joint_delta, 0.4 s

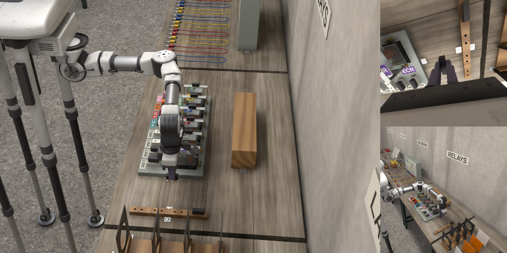R joints -2 96 91 87 84 89 94, 662 -382 116, 0 0 -100, 1 -100 0, 14. Torso joints 672. Base. Camera 854 -1578 1312, -8 77 -63, 100 10 -1

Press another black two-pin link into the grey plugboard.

R352522451674463526468486 B500500500
